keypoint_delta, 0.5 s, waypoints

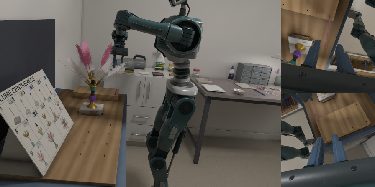R -148 204 1729, -11 73 -68, -99 0 17, 18. L -112 306 1505, 1 98 -21, 100 0 3, 32. Base. Camera 548, 3 30 95, 99 -11 0

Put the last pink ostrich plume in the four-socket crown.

R500500500 L500571495 B500500500
